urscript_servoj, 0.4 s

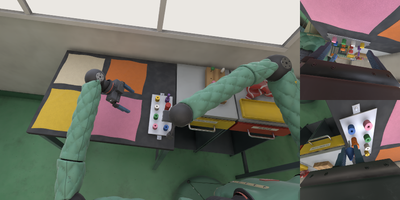R joints 110 -7 -87 104 -86 98 -51, 497 325 964, 32 -11 -94, 31 95 0, 24. L joints 95 81 -83 99 138 -98 -81, 631 517 963, -22 -67 -70, 95 -31 0, 110. Torso joints 451. Base. Camera 196 549 1709, 49 -16 -86, -19 -98 7
servoj([1.9280, -0.1245, -1.5109, 1.8175, -1.5030, 1.7167, -0.8980]) # right
rq_move(200) # right
servoj([1.6595, 1.4066, -1.4482, 1.7253, 2.4084, -1.7074, -1.4217]) # left
rq_move(0) # left
set_torso([0.451])
set_base([0.000, 0.000, 0.0000])

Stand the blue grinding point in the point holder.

servoj([1.9204, -0.1643, -1.5201, 1.7982, -1.5133, 1.7060, -0.8781]) # right
rq_move(210) # right
servoj([1.6598, 1.4061, -1.4481, 1.7258, 2.4082, -1.7068, -1.4205]) # left
set_base([0.000, 0.000, 0.0003])
